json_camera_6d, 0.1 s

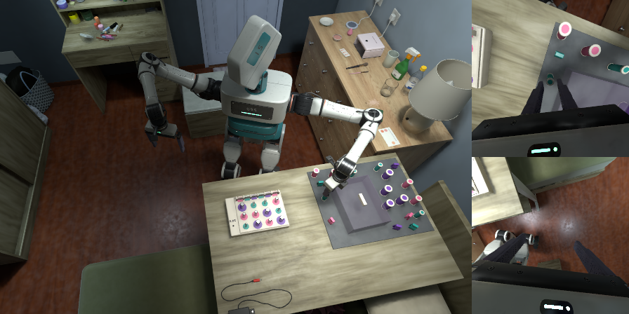R -322 -50 1333, 1 50 86, -98 -19 12, 128. L 457 170 1370, 1 50 87, 80 -52 30, 36. Base. Camera 1375, -1 -50 -86
{"right": {"position": [-0.322, -0.050, 1.333], "rotation": [-0.220, 0.843, -0.491, -0.976, -0.186, 0.118], "gripper": 0.128}, "left": {"position": [0.457, 0.170, 1.370], "rotation": [-0.602, -0.689, 0.404, 0.799, -0.523, 0.297], "gripper": 0.036}, "base": [0.000, 0.000, 0.000]}

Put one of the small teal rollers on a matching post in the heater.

{"right": {"position": [-0.322, -0.050, 1.333], "rotation": [-0.219, 0.843, -0.491, -0.976, -0.186, 0.117], "gripper": 0.128}, "left": {"position": [0.457, 0.173, 1.376], "rotation": [-0.603, -0.686, 0.407, 0.798, -0.524, 0.299], "gripper": 0.036}, "base": [0.000, 0.000, 0.000]}
